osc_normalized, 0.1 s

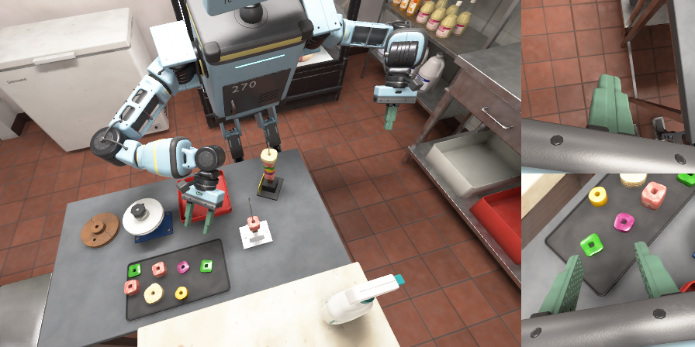R 519 -351 137, 51 -48 -71, -69 -72 -1, 54. L 465 317 230, 46 -21 -86, -43 -90 -1, 0. Base. Camera 887 -255 824, -56 17 -81, 36 93 -5

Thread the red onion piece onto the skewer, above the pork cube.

[0.050, -0.085, -0.041, 0.004, -0.009, -0.107, 0.02, 0.000, 0.000, 0.000, 0.000, 0.000, 0.000, 0.99, 0.000, 0.000, 0.000]
